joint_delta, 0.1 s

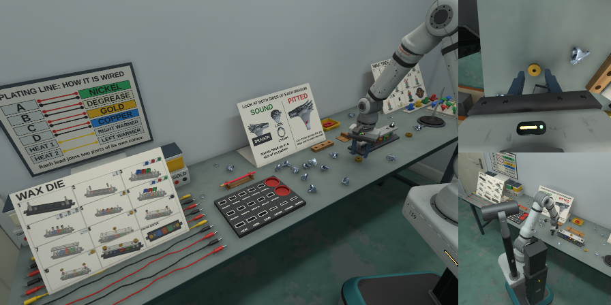R joints 74 26 127 -1 27 -120, 172 -397 41, 0 0 -100, 72 -69 0, 42. Torso joints 466. Base. Camera 723 513 670, 1 -85 -53, -100 4 -9

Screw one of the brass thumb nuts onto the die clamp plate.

R500508502504489497500 B500500500
